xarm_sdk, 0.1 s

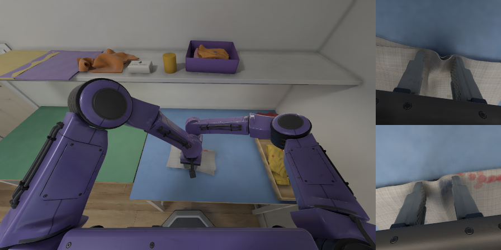R 488 -27 14, 0 0 -100, -14 -99 0, 40. L 385 -15 15, 0 0 -100, 13 99 0, 40. Base. Head 0 50. Camera 126 0 661, 64 0 -77, 0 -100 0
right.set_servo_cartesian([487.6, -27.4, 14.0, 179.9, -0.2, -7.8])
right.set_gripper_position(359)
left.set_servo_cartesian([384.8, -14.6, 14.7, -179.9, 0.0, 172.4])
left.set_gripper_position(363)
base.move(0.0, 0.0, 0.0)
head.move(0.0, 50.0)

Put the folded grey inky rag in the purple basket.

right.set_servo_cartesian([487.7, -27.5, 7.9, 179.8, -0.1, -7.8])
right.set_gripper_position(268)
left.set_servo_cartesian([384.9, -14.7, 10.6, -179.9, 0.0, 172.4])
left.set_gripper_position(273)
